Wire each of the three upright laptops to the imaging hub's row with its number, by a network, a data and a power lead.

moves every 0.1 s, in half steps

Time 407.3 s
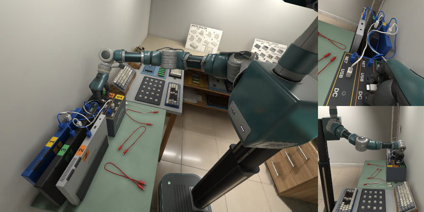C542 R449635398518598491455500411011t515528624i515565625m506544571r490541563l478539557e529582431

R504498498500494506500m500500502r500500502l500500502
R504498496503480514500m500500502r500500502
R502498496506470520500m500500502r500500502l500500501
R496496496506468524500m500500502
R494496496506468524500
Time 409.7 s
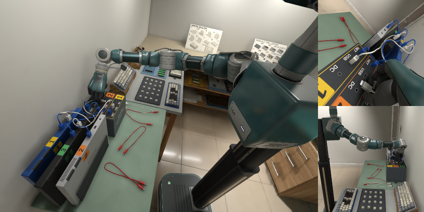C542 R444635398489599500499500400010t515529624i515565625m507543574r490541566l479539560e527582428

Rt500505500i501495500
Rt499504500i500495500
Rt500502500i499500500
R504500500t500504498i500495498
Rt501508497i502491497m500500498r500500498l500500498
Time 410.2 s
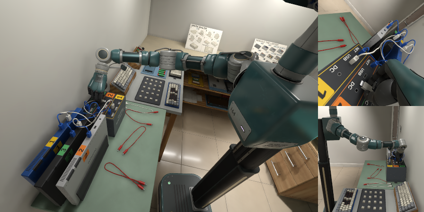C542 R444635398489599500499500400004t515534625i515561626m507543574r490541566l479539560e527582428

Rt501508497i502489496m500500497r500500497
Rt501510497i502489496m500500497l500500497
Ri501489496m500500497r500500497
Rt501511497i501490497m500500497r500500497l501501498
Rm500500497l501501498
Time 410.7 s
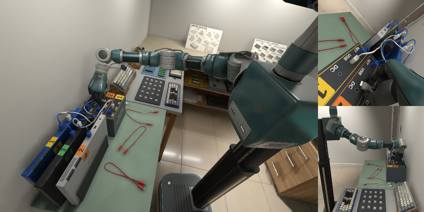C542 R444635398489599500499500400003t515534624i516559625m507544569r490541561l479540556e527582428

R504498498500502498500m500500497r500500497l500501498
R504498496500514496500
R505498494499526492500m500500497r500501497l500500498
R508498495499532490500
R510498497499534488500m500500497l500501498
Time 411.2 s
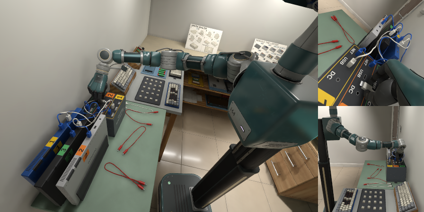C542 R445635397494600500484500401002t515535624i516560625m507544565r491541558l479540553e529583430

R508498497497532486500m500501498r499501499e507496509
R508498495495532486500
R508498497495532484500
R508500497493532485500m500500499r500501499l500500499
R506500498493526487500
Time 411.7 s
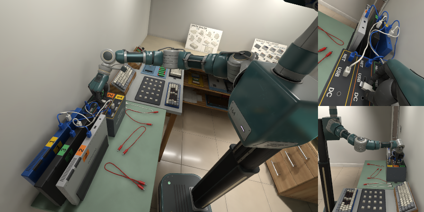C542 R447635397507600496455499410003t514535624i516560625m507545563r490542556l478542552e532582433

R506500500493520489500
R506498500493518491500
R506500500493518491500
R508500499491522487500
R508500499486526481500t504510497
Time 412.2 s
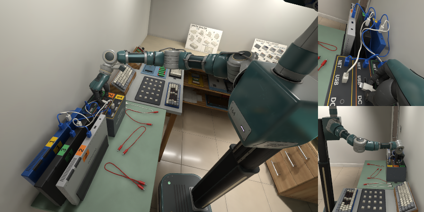C542 R448635397516598486440499420003t513535624i516560625m507545562r490543556l478541551e533583434

R506502500484524479500
R506502500484520479500
R506502500484518481500
R506502502482518481500
R504502502480516482500
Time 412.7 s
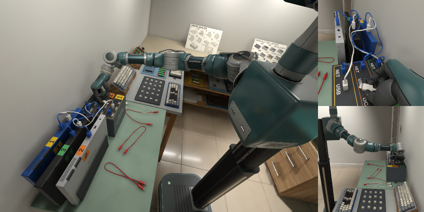C542 R449635397529590467425500433003t514535624i516560625m507545562r490543556l478541551e533585433

R504504502478512482500
R504504502476508482500
R506504502477506484500
R506504498485504489500
hold
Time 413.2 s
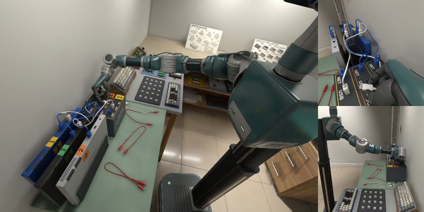C542 R449636397538577449420499439002t515535624i515560625m507545562r490543556l478541551e529587427

hold
hold
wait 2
R506492498508498505500t504514495i503483494
R508482497515498511500t504516494i503482493
R510474497519496514500e523482536
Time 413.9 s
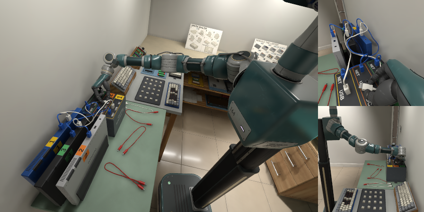C542 R450634396536580453421500439002t515536624i516560625m507545562r490543556l478541551e531586430

R510472495519494516500i503481493e519478533
R506476496517492517500i503482493
R504482494515492515500
R502486494515492513500
R502486496515492513500
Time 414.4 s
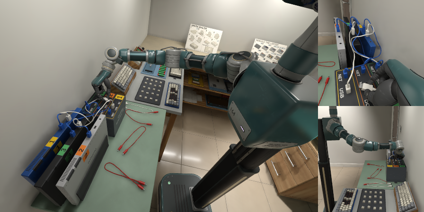C542 R450630396527591468425499434002t515536623i516560625m507545562r490543556l478541551e535582436

R504486496515490515500
R504486494515488517500
R501486492515486517500
R499488492517486517500
R500488494517488517500
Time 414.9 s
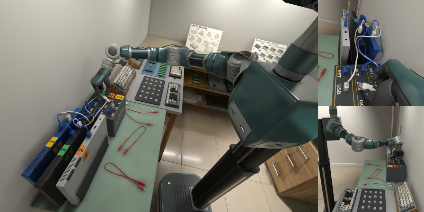C542 R449627396517597485433500426002t516536624i516560625m507545562r490543556l478541551e536580438

R502488494516488519500
R502488494514486519500
R500490494514486519500
R497492492513488517500
R497492492511490517500
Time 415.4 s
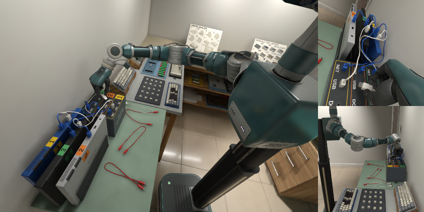C542 R448625395501600499442500418002t517536624i516560625m507545562r490543556l478541551e538578440

R498492494510490519500t501516495i503482493
R500492496508488519500
R498494496508488519500
R498496494508488519500
R498496494508488519500
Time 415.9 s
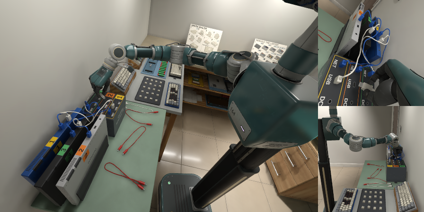C542 R446624395484598506451497413002t516535624i516560625m507545562r490543556l478541551e540578442

R496496494506488520500
R496496496506486520500
R496498496506486520500
R496498496506488522500
R496498494506488520500
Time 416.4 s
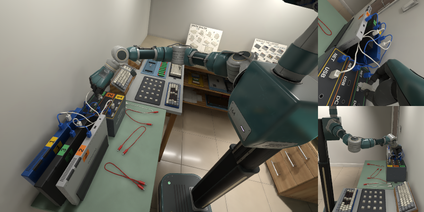C542 R443623394465593509462495407002t516535624i516560625m507545562r490543556l478541551e543580444

R498500494505488518500e508498505
R496500494503488518500t500516494i503482493
R496500496504490520500
R496502496504490520500
R494502496504490522500
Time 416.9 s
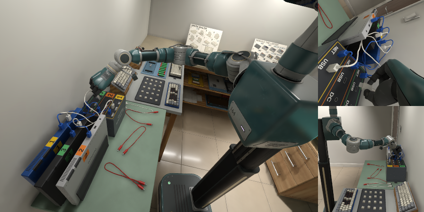C542 R441623394449586508473493404002t516535624i516560625m507545562r490543556l478541551e545580445

R492504497504490526500
R492506495504492528500
R492508495502492526500
R494508496502494524500
R494510496500496522500
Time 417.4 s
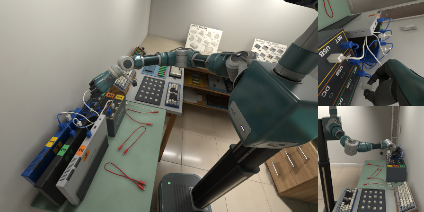C542 R438625393431572506482491402002t516535624i516560625m507545562r490543556l478541551e549584445

R494508495498496522500
R494508496497496518500
R498504496499498510500
R502502498500500504500
hold
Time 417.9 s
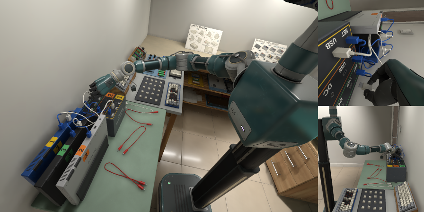C542 R436626393422563503486488402002t516535624i516560625m507545562r490543556l478541551e551589445

hold
hold
hold
R500504498502500504500
R498512498507498507500
R498516498509496507500
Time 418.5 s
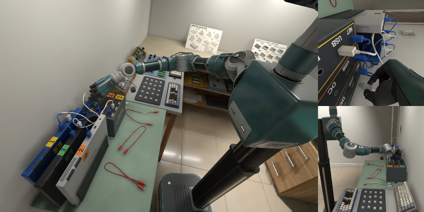C542 R435628393420560504487490401002t516535624i516560625m507545562r490543556l478541551e551590444

R500512498507496507500
R502510496504498506500
R502508496
R502506498
Rt499516494
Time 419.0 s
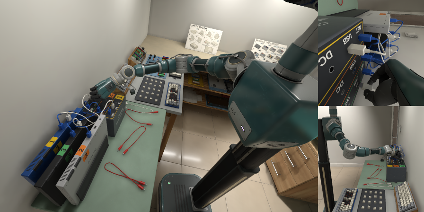C542 R435631393418558505489492401002t516535624i516560625m507545562r490543556l478541551e551592443

hold
R502498498
hold
hold
R504498496498500500500
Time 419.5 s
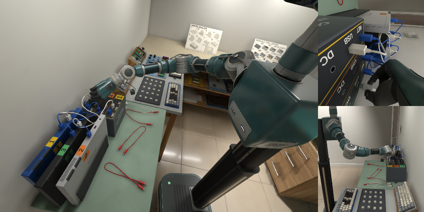C542 R435631393418558505489492401002t513535624i516560625m507545562r490543556l478541551e551592443

R506500496496500498500t502516494
hold
R504502498
hold
R504504498
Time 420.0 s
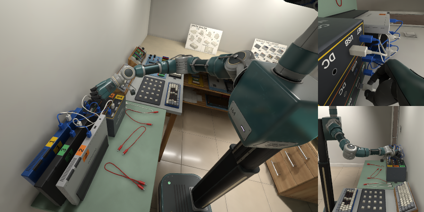C542 R435632393419558504489490401002t514535624i516560625m507545562r490543556l478541551e551593443

R502504498
R502506496t503517494
R502506496
R504508496
hold
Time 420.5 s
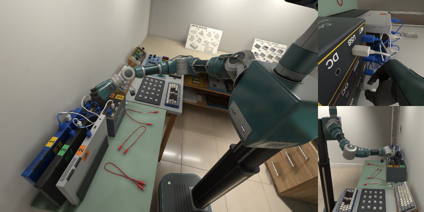C542 R435633393419558504489490401002t513535624i516560625m507545562r490543556l478541551e551594442

hold
hold
R506504496t505514495i503484494
R508504495t506513496i503485495
R509504493t505512496i502486495
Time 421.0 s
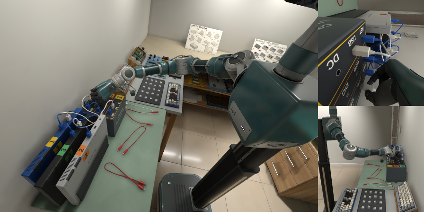C542 R435633393418558504488490401002t513535624i516560625m507545562r490543556l478541551e552594443

R509504493500500496500t505512497i502487496
R507504493495504484500t505511497i502488496
R504500494490508471500
R500500496487510465500i501489497e472474496
R498496498487510463500
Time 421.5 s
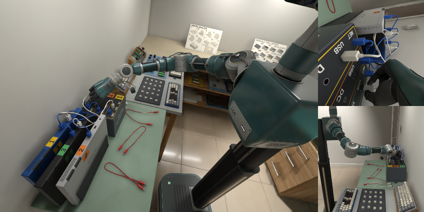C542 R436633393431573503481486403003t514534624i516559625m507545562r490543556l478541551e548590443

R500496498487510463500
R502496496487510465500i502489496
R502496496492506479500t504511497
Rt502512497i502488496
hold
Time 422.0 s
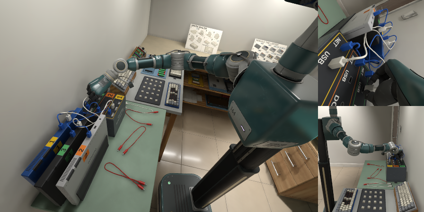C542 R436633392447585501472484405003t515534624i516559625m507545562r490543556l478541551e543587441

R502498498500500500500
hold
hold
R502498498504500500500t501514495i502486495
R502498498508500499500t501515495i502485495
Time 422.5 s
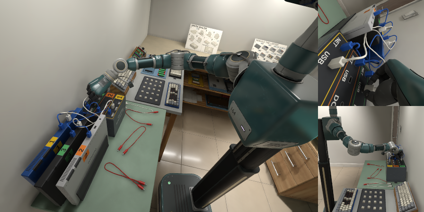C542 R436633393448585502472485405002t515535624i516559626m507545562r490543556l478541551e543586441

R502498498510500499500
R502500500510500499500i503485495
hold
R502502500504500500500
R502502500502494500500
